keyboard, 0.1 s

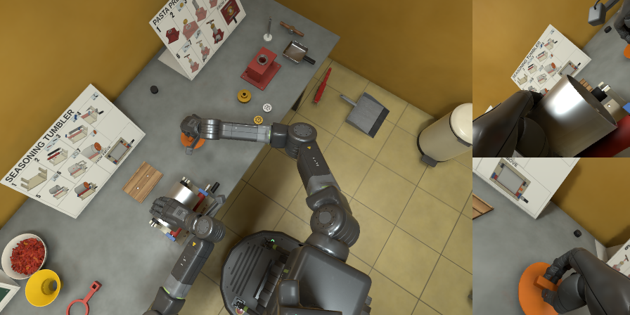R -184 1197 455, 0 100 0, -80 0 61, 10, tips 15 33 124, 24 57 126, 6 59 125, -10 40 62, -21 39 56. L -225 1088 135, -36 93 1, 78 31 -55, 96, tips 14 11 123, 21 -106 123, 4 -103 126, -13 -104 122, -28 -105 101. Base. Camera 1225, -1 96 29, 100 1 0

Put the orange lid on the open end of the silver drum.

R> x10 ring 0 0 -2 L> x10
